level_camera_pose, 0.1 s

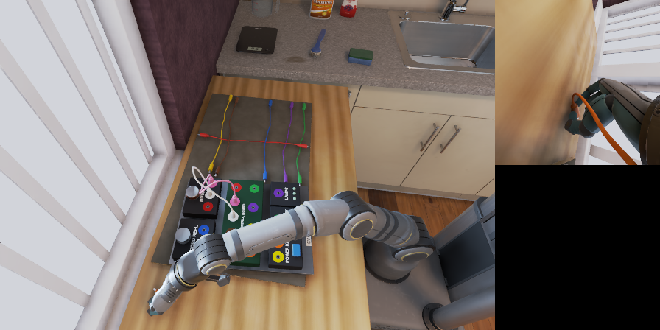R -210 721 175, -47 83 31, -55 0 -84, 7, tips 14 24 91, 15 50 92, 5 38 53. Base. Camera 1623, 0 79 61, 100 1 0
R447680294453583531445500416007t500500500i500500500m500500500 B500500500

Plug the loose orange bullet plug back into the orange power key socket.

R447680294453583531445500416013t500498499i499506499m500499506
